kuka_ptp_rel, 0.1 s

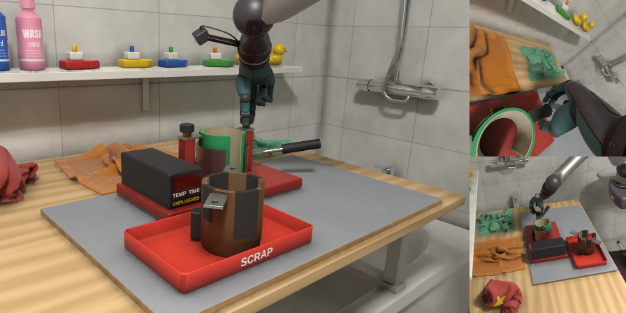R joints -33 44 -3 75 -41 57 94, 626 220 154, -1 0 -100, 74 -67 -1, 36, tips 15 21 124, 24 72 125, 6 73 125, -10 40 64, -21 39 56. Torso joints 684. Camera -112 792 324, 78 -57 -26, -59 -81 4

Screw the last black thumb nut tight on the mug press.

PTP_REL {A1 4.52, A2 -1.41, A3 3.72, A4 2.73, A5 -1.04, A6 -6.78, A7 -9.17}
GRIP(36.4)
SET_ring({ring_x 0.0, ring_y 0.1, ring_z 1.4})
